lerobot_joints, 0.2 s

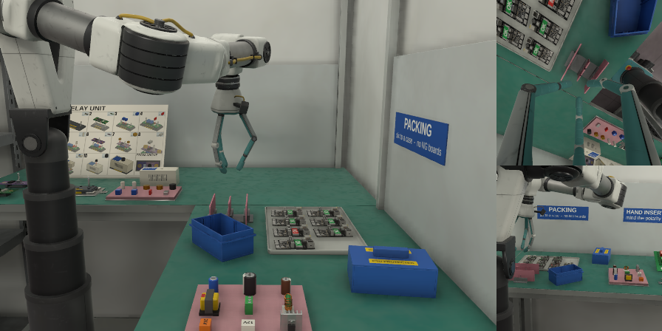R joints 70 27 -77 99 -105 88 68, 459 37 942, 0 15 -99, -100 -1 0, 35, tips 0 -24 200, 21 12 199, -21 12 199. Torso joints 428. Camera 522 -1037 1162, -1 98 -20, 100 1 0
{"j1.pos": 69.8, "j2.pos": 26.7, "j3.pos": -76.6, "j4.pos": 98.6, "j5.pos": -104.8, "j6.pos": 88.2, "j7.pos": 68.1, "grip.pos": 20, "thumb_x.pos": 0.0, "thumb_y.pos": -23.9, "thumb_z.pos": 199.6, "index_x.pos": 21.0, "index_y.pos": 11.8, "index_z.pos": 199.3, "middle_x.pos": -21.0, "middle_y.pos": 11.8, "middle_z.pos": 199.3, "t1.pos": 428.4}

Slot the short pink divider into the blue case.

{"j1.pos": 70.6, "j2.pos": 26.9, "j3.pos": -77.4, "j4.pos": 98.3, "j5.pos": -104.5, "j6.pos": 88.2, "j7.pos": 68.8, "grip.pos": 20, "thumb_x.pos": 0.0, "thumb_y.pos": -24.1, "thumb_z.pos": 199.6, "index_x.pos": 21.4, "index_y.pos": 11.7, "index_z.pos": 199.1, "middle_x.pos": -21.4, "middle_y.pos": 11.7, "middle_z.pos": 199.1, "t1.pos": 428.4}
